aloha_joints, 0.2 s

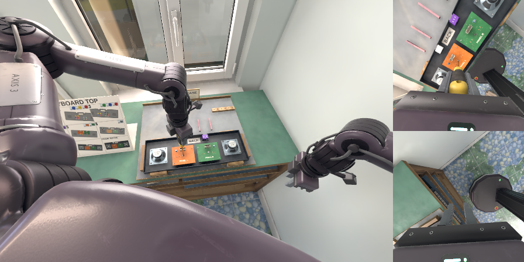R joints 87 58 -100 116 -78 -8 58, 403 -230 177, 0 1 -100, -100 0 0, 25. L joints 107 50 -119 120 -71 1 123, 400 207 204, 0 1 -100, -56 -83 0, 32. Torso joints 771. Base. Head 22 55. Camera 122 27 731, 53 21 -82, 37 -93 0
[1.864, 0.874, -2.078, 2.089, -1.244, 0.024, 2.151, 0.29, 1.514, 1.004, -1.750, 2.028, -1.370, -0.131, 1.014, 0.23, 0.771, 0.000, 0.000, 0.000, 0.382, 0.960]

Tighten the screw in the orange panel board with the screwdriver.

[1.864, 0.878, -2.085, 2.092, -1.234, 0.019, 2.048, 0.00, 1.514, 1.002, -1.750, 2.026, -1.370, -0.130, 1.013, 0.23, 0.771, 0.000, 0.000, 0.000, 0.382, 0.960]
